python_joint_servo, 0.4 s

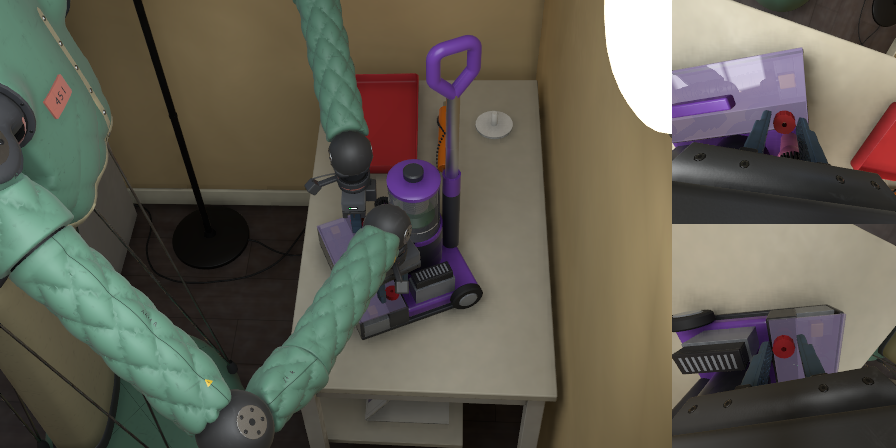R joints 46 31 -78 98 51 -83 127, 666 -60 88, 0 0 -100, -89 -46 0, 36. L joints 68 39 -111 108 60 -64 -103, 599 129 88, 0 0 -100, 4 100 0, 36. Torso joints 865. Base. Camera 691 -1118 1652, -7 62 -78, 100 0 -8
right.servo_j([0.799, 0.549, -1.358, 1.708, 0.889, -1.442, 2.219])
right.gripper.move(0.036)
left.servo_j([1.184, 0.681, -1.935, 1.881, 1.043, -1.116, -1.799])
left.gripper.move(0.036)
torso.move(0.865)
base.move(0.000, 0.000, 0.000)

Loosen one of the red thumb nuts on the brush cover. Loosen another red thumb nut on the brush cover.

right.servo_j([0.800, 0.549, -1.358, 1.709, 0.891, -1.443, 2.220])
right.gripper.move(0.000)
left.servo_j([1.184, 0.681, -1.934, 1.881, 1.044, -1.116, -1.800])
left.gripper.move(0.000)
base.move(0.000, 0.000, -0.001)
